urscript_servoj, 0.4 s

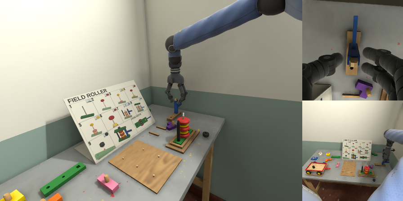R joints 114 9 -128 69 -66 34 -71, 949 -54 113, 0 0 -100, -77 -64 0, 33, tips 0 -28 177, 15 27 178, -15 27 178. Torso joints 568. Base. Camera 124 276 423, 93 -19 -32, -22 -97 -7
servoj([1.9964, 0.1564, -2.2426, 1.2084, -1.1482, 0.5955, -1.2308])
rq_move(200)
set_thumb([0.000, -0.028, 0.177])
set_index([0.015, 0.027, 0.178])
set_middle([-0.015, 0.027, 0.178])
set_torso([0.568])
set_base([0.000, 0.000, 0.0000])

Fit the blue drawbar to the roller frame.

servoj([1.9973, 0.1574, -2.2417, 1.2100, -1.1478, 0.5945, -1.2297])
rq_move(215)
set_thumb([0.000, -0.022, 0.176])
set_index([0.015, 0.023, 0.178])
set_middle([-0.015, 0.023, 0.178])
set_base([0.000, 0.000, 0.0004])
